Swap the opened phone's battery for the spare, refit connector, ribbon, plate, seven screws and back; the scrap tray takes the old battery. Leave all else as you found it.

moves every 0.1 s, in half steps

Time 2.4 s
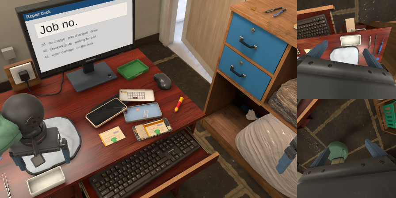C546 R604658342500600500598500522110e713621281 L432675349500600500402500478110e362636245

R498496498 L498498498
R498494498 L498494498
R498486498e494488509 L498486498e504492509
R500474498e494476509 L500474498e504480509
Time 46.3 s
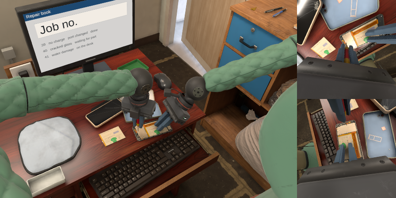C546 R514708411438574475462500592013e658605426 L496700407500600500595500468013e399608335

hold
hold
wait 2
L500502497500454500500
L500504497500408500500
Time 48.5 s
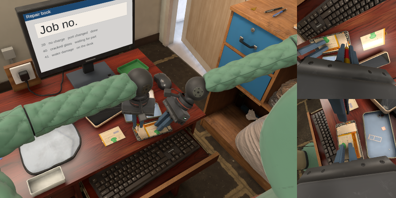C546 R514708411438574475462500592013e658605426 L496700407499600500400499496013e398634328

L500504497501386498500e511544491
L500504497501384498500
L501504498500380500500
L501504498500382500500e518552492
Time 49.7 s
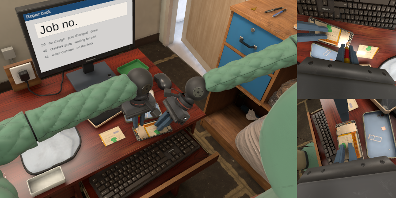C546 R514708411438574475462500592013e658605426 L496699407500600501408500462013e399640326

L498496499500612500500
L498496499500614500500
L500498497500614500500e498464514
L500498497500612500500
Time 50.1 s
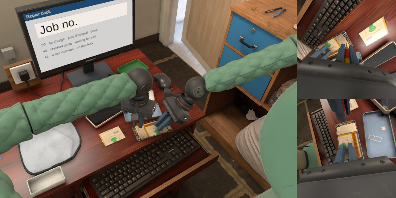C546 R514708411438574475462500592013e658605426 L496699407500600501409500542013e398632328

L498496499500610500500
L498496499500610500500
L500496497500612500500e502470513
L498498499500614500500
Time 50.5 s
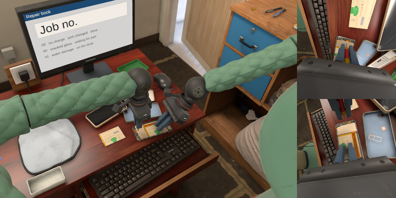C546 R514708411438574475462500592013e658605426 L495699407500600500469500595013e397625330

L498496499500612500500
L500498497500610500500e505476512
L500496500500614500500
L498498499500612500500
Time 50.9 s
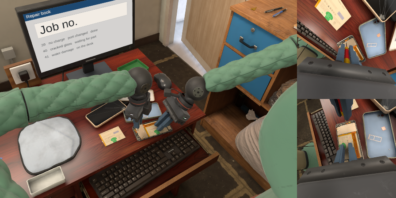C546 R514708411438574475462500592013e658605426 L495699407500600499547500588013e397619332

L500496497501614498500e505480510
L500498497501614498500
L501496498502612501500
L501498498502614501500e508480512
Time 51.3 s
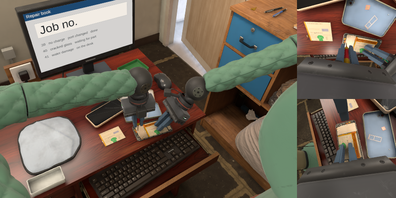C546 R514708411438574475462500592013e658605426 L496699407500600500597500524013e398614333

L500498497500612500500
L498496499500598500500
L500500497500558500500
hold
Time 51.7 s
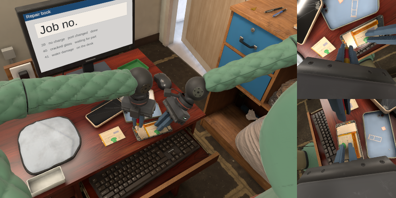C546 R514708411438574475462500592013e658605426 L496700407500600500595500469013e398610334

L500500497
L498500499500500500500
hold
L500500497
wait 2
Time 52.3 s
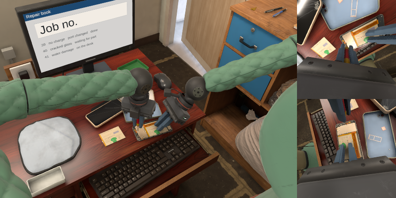C546 R514708411438574475462500592013e658605426 L496700407500600500595500468013e398610334

hold
L500502497500454500500e506508505
L498504499500410500500
L498504499500390500500
